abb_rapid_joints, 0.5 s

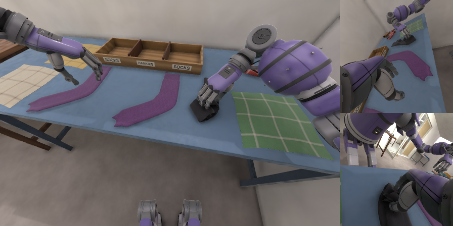R joints 95 44 -51 87 112 -99 -78, 480 -158 46, -7 12 -99, -51 85 14, 38, tips 15 20 124, 21 74 125, 4 74 125, -13 74 121. L joints 90 61 -29 100 100 -91 -33, 502 270 142, 0 0 -100, -40 92 0, 50, tips 15 -14 124, 21 -79 125, 4 -79 125, -12 -79 122. Torso joints 281. Base. Head 0 54. Camera 196 0 373, 59 0 -81, 0 -100 0
T_ROB_R: MoveAbsJ [95.0,43.6,-50.5,86.7,112.5,-99.3,-78.3], vmax, fine, tool0;
T_ROB_R: g_MoveTo 38.5;
T_ROB_R: Set_thumb [14.6,20.3,124.2];
T_ROB_R: Set_index [21.2,73.6,125.3];
T_ROB_R: Set_middle [3.7,74.0,125.5];
T_ROB_R: Set_ring [-12.6,74.5,121.3];
T_ROB_L: MoveAbsJ [90.2,61.2,-29.0,100.4,99.9,-90.9,-33.2], vmax, fine, tool0;
T_ROB_L: g_MoveTo 50.0;
T_ROB_L: Set_thumb [15.2,-14.3,124.3];
T_ROB_L: Set_index [20.9,-79.5,125.3];
T_ROB_L: Set_middle [4.0,-79.2,125.3];
T_ROB_L: Set_ring [-12.3,-79.3,121.7];
Set_torso [281.4];
Set_base [0.0,0.0,0.0];
Set_head [0.0,54.0];

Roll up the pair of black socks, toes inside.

T_ROB_R: MoveAbsJ [100.2,41.6,-52.6,92.1,108.1,-103.0,-74.6], vmax, fine, tool0;
T_ROB_R: g_MoveTo 51.8;
T_ROB_R: Set_thumb [15.0,12.4,124.2];
T_ROB_R: Set_index [21.3,81.6,125.3];
T_ROB_R: Set_middle [3.7,81.1,125.5];
T_ROB_R: Set_ring [-12.6,82.0,121.3];
T_ROB_L: g_MoveTo 49.7;
T_ROB_L: Set_thumb [15.5,-14.1,124.3];
T_ROB_L: Set_index [20.9,-79.7,125.3];
T_ROB_L: Set_ring [-12.3,-79.5,121.8];
Set_base [-0.1,0.1,0.0];
Set_head [-0.1,54.0];
